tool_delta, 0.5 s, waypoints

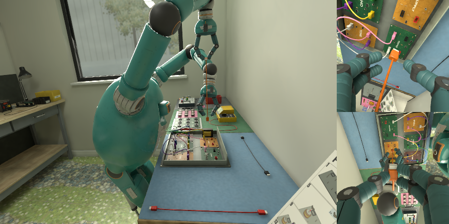R 167 8 849, 2 99 14, -99 0 16, 9, tips 0 -13 145, 12 14 147, -12 13 147. L 184 297 923, -14 92 -36, 97 20 13, 32, tips 0 25 146, 12 -24 147, -12 -24 147. Base. Camera 501, -2 28 96, 100 8 0

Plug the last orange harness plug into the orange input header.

R500500500500500500491t500513495i500491497m500489496 L498504519500499501488t500492499i500506499m500506499 B500500500
